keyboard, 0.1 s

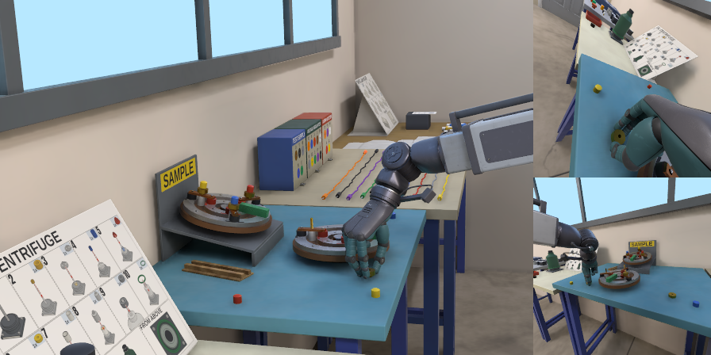R 183 503 1434, 0 100 0, -82 0 -57, 17, tips 15 31 122, 24 62 123, 6 62 123, -8 30 73, -17 31 64. Base. Camera 1369, -1 21 98, 100 4 0

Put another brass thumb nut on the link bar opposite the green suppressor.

> r4 x15 thumb 0 1 0 ring 0 -1 -2 little 0 0 -1
